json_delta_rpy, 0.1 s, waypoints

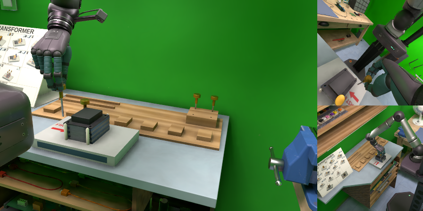R 413 86 171, -4 -4 -100, -96 -29 5, 17, tips 15 32 124, 23 65 125, 6 63 125, -10 42 56, -22 42 51. Base. Camera -103 -341 361, 89 29 -34, 33 -94 6

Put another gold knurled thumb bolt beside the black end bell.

{"arm": {"position": {"x": 0.3, "y": -2.3, "z": -0.3}, "rotation": {"roll": 0.1, "pitch": 0.1, "yaw": -0.8}, "grip": 0.03, "thumb": {"thumb_x": 1.9, "thumb_y": 18.7, "thumb_z": -5.8}, "index": {"index_x": -1.7, "index_y": -11.2, "index_z": -3.4}, "middle": {"middle_x": -0.5, "middle_y": -7.5, "middle_z": -2.7}, "ring": {"ring_x": 0.7, "ring_y": -0.5, "ring_z": 0.2}, "little": {"little_x": 0.8, "little_y": -0.9, "little_z": 0.7}}, "base": {"forward": -0.5, "left": -0.6, "turn_left": 0.0}}
